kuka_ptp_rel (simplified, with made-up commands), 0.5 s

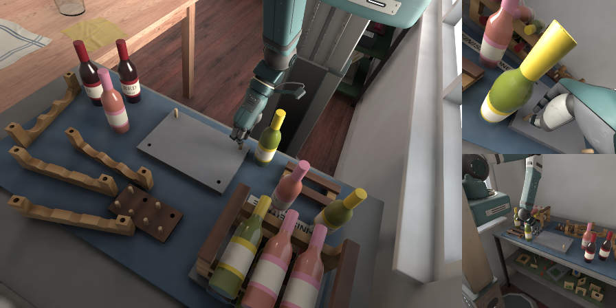R joints 8 71 133 -59 0, 394 -34 879, -2 0 -100, 99 -14 -2, 0, tips 15 35 124, 16 58 126, 6 43 74. Torso joints 870. Base. Camera 839 97 1427, -56 -19 -81, -49 86 13

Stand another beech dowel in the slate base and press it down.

PTP_REL {A1 0.31, A2 -2.31, A3 -1.11, A4 6.52, A5 -0.25}
GRIP(0.0)
SET_thumb({thumb_x 0.2, thumb_y 6.2, thumb_z 0.1})
SET_index({index_x 1.4, index_y -5.0, index_z 0.2})
